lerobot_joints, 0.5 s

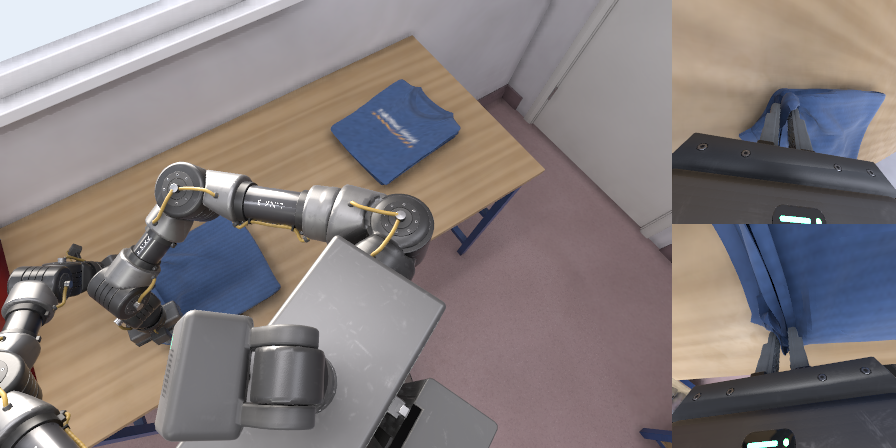R joints 85 -15 -113 75 -59 5 25, 440 122 39, -7 14 -99, -40 -91 -10, 14. L joints 84 9 -119 55 -37 29 -56, 639 48 39, -2 -48 -88, -43 -78 44, 13. Torso joints 764. Base. Camera 8 -13 1021, 25 -33 -91, -82 -57 -2
{"right_j1.pos": 85.4, "right_j2.pos": -15.0, "right_j3.pos": -113.1, "right_j4.pos": 75.3, "right_j5.pos": -59.2, "right_j6.pos": 5.0, "right_j7.pos": 25.5, "right_grip.pos": 12, "left_j1.pos": 83.8, "left_j2.pos": 8.8, "left_j3.pos": -118.8, "left_j4.pos": 55.5, "left_j5.pos": -37.2, "left_j6.pos": 28.8, "left_j7.pos": -56.5, "left_grip.pos": 11, "t1.pos": 764.0, "forward.pos": 0.0, "left.pos": 0.0, "turn_left.pos": 0.0}

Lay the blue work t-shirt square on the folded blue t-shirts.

{"right_j1.pos": 86.1, "right_j2.pos": -15.4, "right_j3.pos": -112.8, "right_j4.pos": 75.4, "right_j5.pos": -59.8, "right_j6.pos": 5.0, "right_j7.pos": 25.9, "right_grip.pos": 26, "left_j1.pos": 84.8, "left_j2.pos": 8.9, "left_j3.pos": -118.9, "left_j4.pos": 55.4, "left_j5.pos": -38.1, "left_j6.pos": 30.0, "left_j7.pos": -56.4, "left_grip.pos": 27, "t1.pos": 764.0, "forward.pos": 0.0, "left.pos": 0.0, "turn_left.pos": 0.0}
